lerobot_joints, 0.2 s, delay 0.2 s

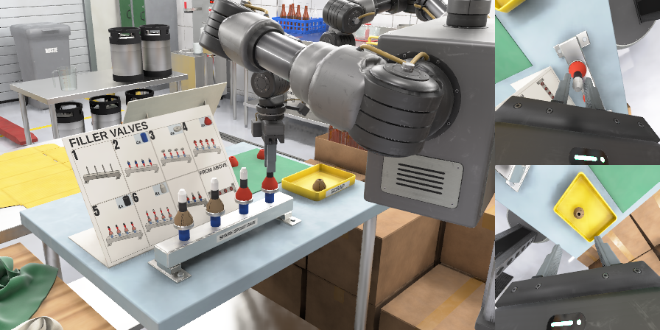R joints 121 52 -122 122 -74 12 112, 439 -359 211, 0 0 -100, 71 -71 0, 62. L joints 102 -15 -108 79 -72 16 46, 475 -89 157, 0 0 -100, -67 75 0, 26. Torso joints 805. Base. Camera -142 911 615, 53 -77 -36, -83 -56 0
{"right_j1.pos": 120.6, "right_j2.pos": 51.6, "right_j3.pos": -122.2, "right_j4.pos": 122.5, "right_j5.pos": -74.1, "right_j6.pos": 11.6, "right_j7.pos": 112.1, "right_grip.pos": 57, "left_j1.pos": 102.3, "left_j2.pos": -14.6, "left_j3.pos": -107.7, "left_j4.pos": 79.3, "left_j5.pos": -71.7, "left_j6.pos": 15.5, "left_j7.pos": 46.3, "left_grip.pos": 24, "t1.pos": 804.6, "forward.pos": 0.0, "left.pos": 0.0, "turn_left.pos": 0.0}

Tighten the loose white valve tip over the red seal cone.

{"right_j1.pos": 120.5, "right_j2.pos": 51.5, "right_j3.pos": -122.2, "right_j4.pos": 122.4, "right_j5.pos": -74.1, "right_j6.pos": 11.6, "right_j7.pos": 112.1, "right_grip.pos": 57, "left_j1.pos": 102.8, "left_j2.pos": -14.5, "left_j3.pos": -108.0, "left_j4.pos": 79.6, "left_j5.pos": -71.2, "left_j6.pos": 16.0, "left_j7.pos": 99.4, "left_grip.pos": 24, "t1.pos": 805.0, "forward.pos": 0.0, "left.pos": 0.0, "turn_left.pos": 0.0}
